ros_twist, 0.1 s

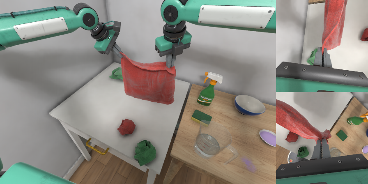R 617 37 1122, 26 -4 -97, 55 -81 18, 3. L 659 273 1110, 45 -34 -82, -84 15 -52, 3. Base. Head 17 42. Camera 136 26 1389, 71 22 -67, 29 -96 0

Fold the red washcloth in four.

right_twist: {linear: {x: -0.012, y: 0.000, z: -0.006}, angular: {x: 0.00, y: 0.00, z: 0.00}}
right_gripper: {position: 0.004}
left_twist: {linear: {x: -0.013, y: 0.005, z: -0.007}, angular: {x: 0.00, y: 0.00, z: 0.00}}
left_gripper: {position: 0.001}
cmd_vel: {linear: {x: 0.000, y: 0.000}, angular: {z: 0.00}}
head: {pan: 0.00, tilt: 0.00}
